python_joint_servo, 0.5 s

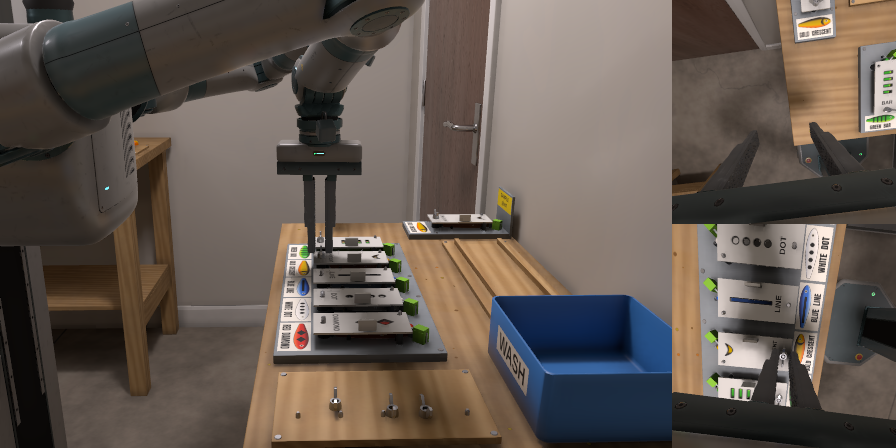R joints 111 13 -108 121 -79 69 16, 436 10 45, 0 -1 -100, -100 5 0, 16. L joints 93 63 -73 128 104 -105 68, 449 325 135, 0 0 -100, 2 -100 0, 80. Torso joints 624. Base. Camera 427 -909 350, 4 96 -28, 100 -4 0
right.servo_j([1.929, 0.228, -1.885, 2.118, -1.382, 1.207, 0.279])
right.gripper.move(0.016)
left.servo_j([1.624, 1.103, -1.268, 2.237, 1.811, -1.831, 1.187])
left.gripper.move(0.080)
torso.move(0.624)
base.move(0.000, 0.000, 0.000)

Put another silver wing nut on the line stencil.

right.servo_j([1.959, 0.296, -1.868, 2.153, -1.349, 1.232, 0.245])
left.servo_j([1.625, 1.102, -1.268, 2.237, 1.812, -1.832, 1.189])
